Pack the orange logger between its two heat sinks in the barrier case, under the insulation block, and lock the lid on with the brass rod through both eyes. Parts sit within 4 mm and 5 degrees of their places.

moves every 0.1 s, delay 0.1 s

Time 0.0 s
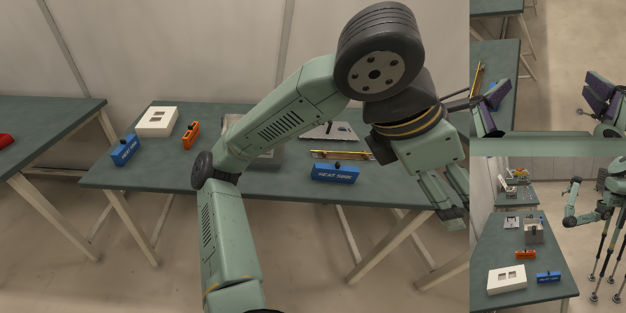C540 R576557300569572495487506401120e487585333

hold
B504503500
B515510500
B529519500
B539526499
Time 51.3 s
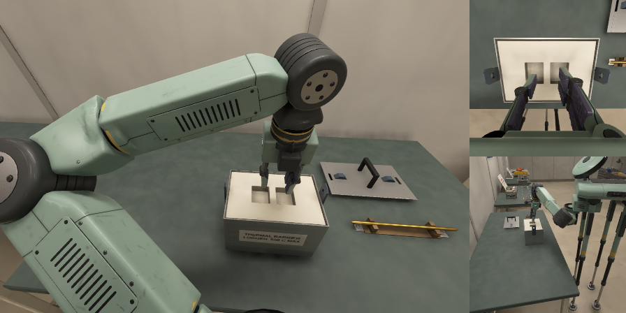C540 R522580323502598518600500491040e437547293

B483475500
B480469500
B478465500
B476462500
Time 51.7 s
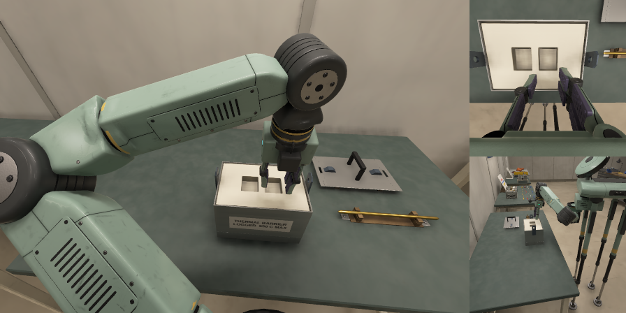C540 R522580323502598518600499491040e437547293

B473459500
B472457500
B471455500
B472456500
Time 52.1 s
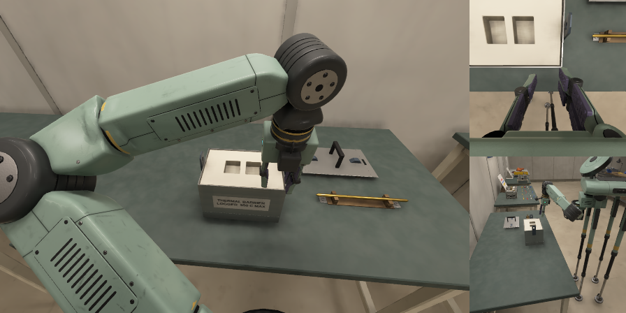C540 R522580323502598518600500491040e437547293

B472457500
R500500500 B472458500
B473460501
B475462501
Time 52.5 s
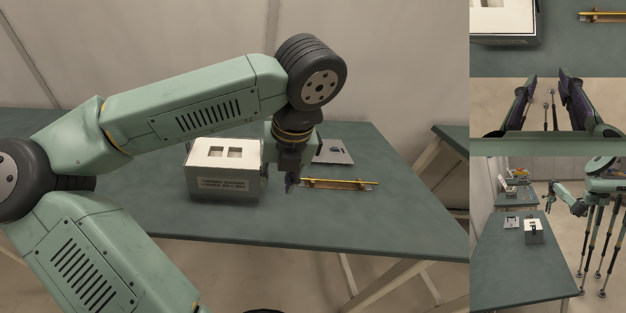C540 R522580323502598518600500491040e437547293

B478466500
B482471500
B485476500
B488482500
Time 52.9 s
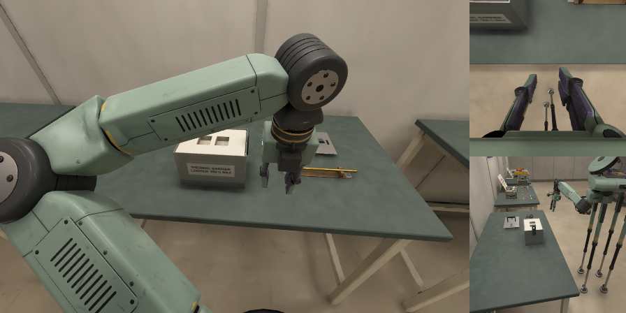C540 R522580323502598518600500491040e437547293

B492488500
B496494500
hold
hold
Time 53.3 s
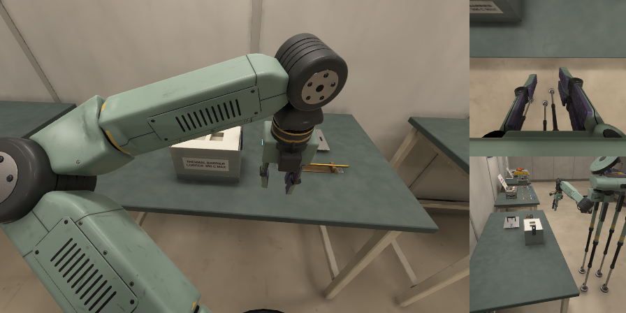C540 R522580323502598518600500491040e437547293

hold
hold
R501500501500500500510
R503501508501500500500
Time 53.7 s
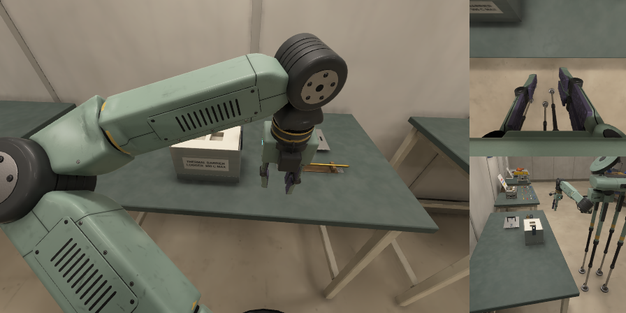C540 R522580323502598518600500491040e437547293

R507502517502500500500
R513504531503500500500
R519506543504500499500
R522507551505500499500
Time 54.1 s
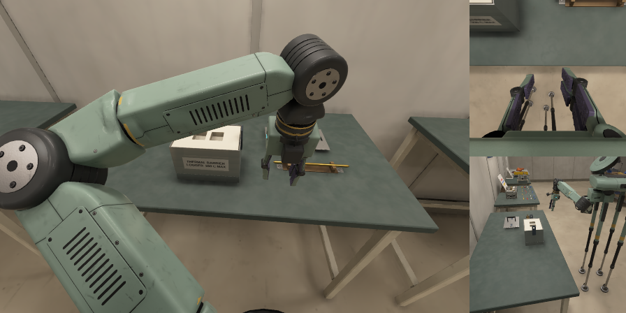C540 R526582333502598521600500491050e440546296

R522507553506500499500
R523507554507500500500
R524507555507500499500
R523507553507500499500e525506524
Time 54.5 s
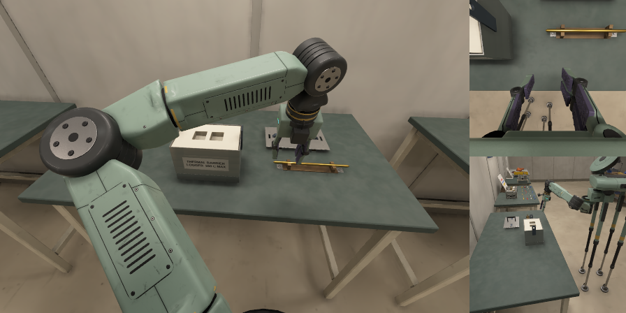C540 R536585354502596528600500491050e450545306

R522507554507500499500
R523507554507500499500
R523507553507500499500
R524507555507500499500
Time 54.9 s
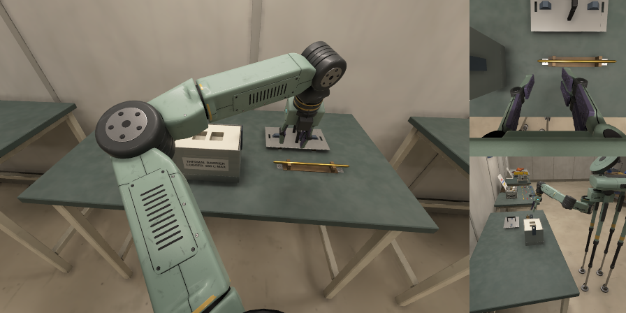C540 R545588376503594535600500491050e461547316

R522507553507501499500
R522507553507501499500
R523507554507500499500
R524507554507500499500
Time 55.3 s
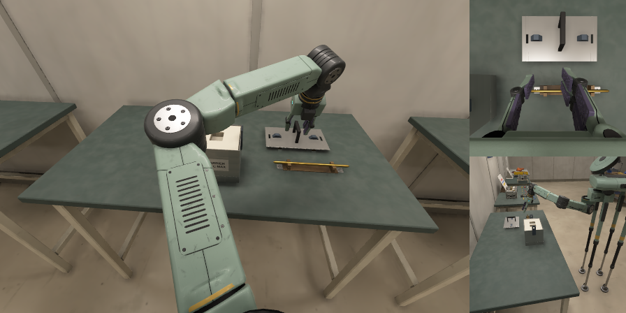C540 R554591398504590542600500491050e474550324

R523507553507500499500
R522509551507500499500
R520512547506500499500
R514516532
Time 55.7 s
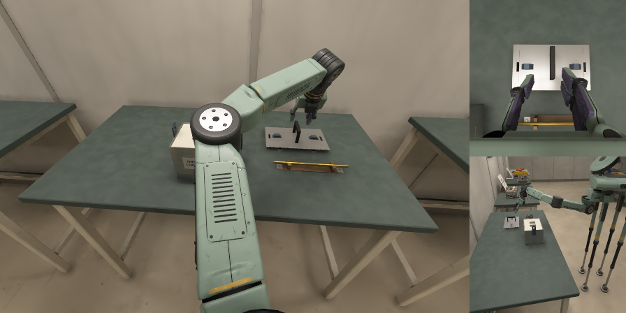C540 R563594419505587549600500491050e491555330

R506518515503500500500
R501512504
hold
hold
